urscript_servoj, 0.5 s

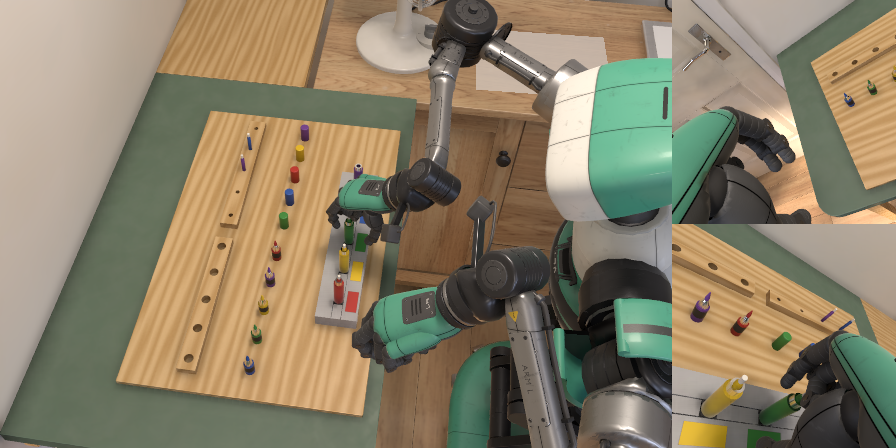R joints 117 35 -95 126 -121 100 -71, 477 -61 87, 10 -3 -99, 94 -33 11, 31, tips 15 15 124, 15 78 125, 6 44 71, -10 40 66, -22 39 59. L joints 136 77 -69 132 97 -106 63, 378 249 280, 0 -1 -100, -99 -15 0, 42, tips 15 -18 124, 23 -75 125, 6 -75 125, -10 -40 66, -21 -39 59. Torso joints 150. Base. Camera 387 698 1121, 9 -59 -80, -99 -15 0
servoj([2.0464, 0.6024, -1.6632, 2.2042, -2.1117, 1.7465, -1.2466]) # right
rq_move(174) # right
set_thumb([0.015, 0.015, 0.124]) # right
set_index([0.015, 0.078, 0.125]) # right
set_middle([0.006, 0.044, 0.071]) # right
set_ring([-0.010, 0.040, 0.066]) # right
set_little([-0.022, 0.039, 0.059]) # right
servoj([2.3655, 1.3354, -1.2097, 2.3002, 1.6902, -1.8524, 1.0914]) # left
rq_move(144) # left
set_thumb([0.015, -0.018, 0.124]) # left
set_index([0.023, -0.075, 0.125]) # left
set_middle([0.006, -0.075, 0.125]) # left
set_ring([-0.010, -0.040, 0.066]) # left
set_little([-0.021, -0.039, 0.059]) # left
set_torso([0.150])
set_base([0.000, 0.000, 0.0000])

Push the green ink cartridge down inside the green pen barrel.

servoj([2.0942, 0.6178, -1.5921, 2.1836, -2.0089, 1.7702, -1.3078]) # right
rq_move(217) # right
set_thumb([0.016, 0.027, 0.124]) # right
set_index([0.016, 0.068, 0.124]) # right
set_middle([0.007, 0.043, 0.071]) # right
set_ring([-0.010, 0.040, 0.063]) # right
set_little([-0.021, 0.039, 0.056]) # right
servoj([2.3705, 1.3346, -1.2053, 2.2997, 1.6949, -1.8569, 1.0925]) # left
set_thumb([0.015, -0.017, 0.124]) # left
set_little([-0.021, -0.040, 0.059]) # left
set_base([0.000, 0.000, 0.0003])
